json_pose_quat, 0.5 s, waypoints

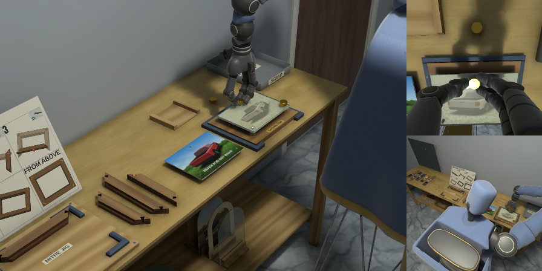R 682 -182 68, 0 0 -100, -6 -100 0, 14, tips 0 -22 176, 15 14 178, -15 14 178. Base. Camera -494 1402 1253, 53 -63 -56, -76 -65 0
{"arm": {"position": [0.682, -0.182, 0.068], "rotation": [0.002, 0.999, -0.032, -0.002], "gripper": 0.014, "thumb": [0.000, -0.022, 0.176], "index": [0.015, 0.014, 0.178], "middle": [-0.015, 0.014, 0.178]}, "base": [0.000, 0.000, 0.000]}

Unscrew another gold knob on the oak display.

{"arm": {"position": [0.682, -0.182, 0.070], "rotation": [0.001, 0.901, 0.435, -0.002], "gripper": 0.000, "thumb": [0.000, -0.009, 0.171], "index": [0.015, 0.003, 0.174], "middle": [-0.015, 0.003, 0.174]}, "base": [0.000, 0.000, 0.001]}
